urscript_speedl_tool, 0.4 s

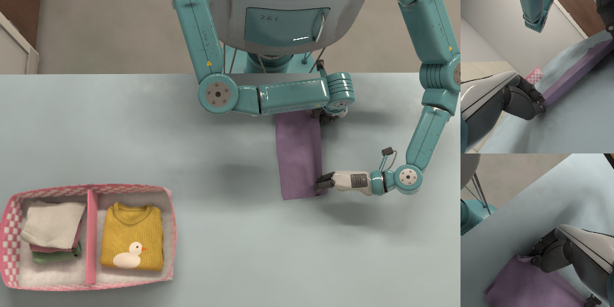R 234 1240 411, -53 85 -2, 85 53 4, 0, tips 12 43 122, 23 51 124, 2 54 125. L 242 1240 211, -53 85 -3, 85 53 4, 0, tips 15 -40 123, 22 -51 125, 5 -50 124. Base. Camera 2042, 0 97 23, 100 0 0

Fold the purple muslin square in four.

speedl(in_tool([0.000, 0.000, 0.000, 0.00, 0.00, 0.00]), a=5) # right
rq_move(134) # right
set_thumb([-0.007, -0.133, 0.033]) # right
set_index([0.005, 0.098, 0.021]) # right
set_middle([0.000, 0.085, 0.011]) # right
speedl(in_tool([0.000, 0.000, 0.000, 0.00, 0.00, 0.00]), a=5) # left
rq_move(130) # left
set_thumb([-0.009, 0.130, 0.035]) # left
set_index([0.007, -0.116, 0.023]) # left
set_middle([-0.002, -0.082, 0.012]) # left
set_base([0.000, 0.000, 0.000])
